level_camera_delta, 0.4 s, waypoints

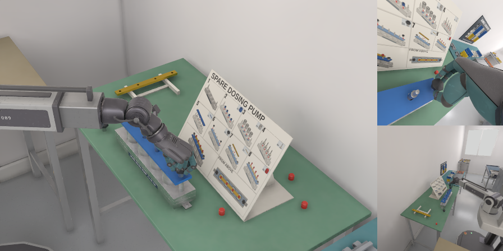R -34 1080 1146, 0 100 2, 96 0 -28, 26, tips 12 27 121, 24 68 123, 6 67 122, -8 28 66, -17 30 57. Base. Camera 1220, -1 63 78, 100 1 0

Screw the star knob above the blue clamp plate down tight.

R501500500499600500486t509534485i497483495m500485494r500501497l501500501 B500500500
